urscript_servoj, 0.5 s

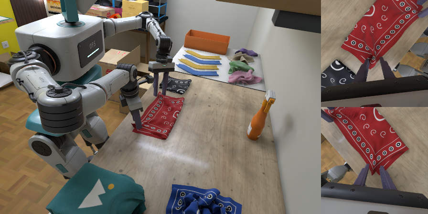R joints 99 42 -101 128 -94 71 -126, 366 -92 888, 12 19 -98, 53 -84 -10, 40. L joints 96 54 -99 118 95 -72 13, 414 169 888, 5 -22 -97, -77 -63 10, 40. Torso joints 323. Base. Camera 546 -755 1466, -11 81 -58, 98 19 9
servoj([1.7224, 0.7399, -1.7591, 2.2349, -1.6396, 1.2352, -2.1919]) # right
rq_move(175) # right
servoj([1.6791, 0.9479, -1.7247, 2.0521, 1.6494, -1.2653, 0.2185]) # left
rq_move(175) # left
set_torso([0.323])
set_base([0.000, 0.000, 0.0000])

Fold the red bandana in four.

servoj([1.8000, 0.7279, -1.7220, 2.2159, -1.5389, 1.2859, -2.1751]) # right
servoj([1.7224, 0.9846, -1.6740, 2.0665, 1.7182, -1.3056, 0.1801]) # left
set_torso([0.325])
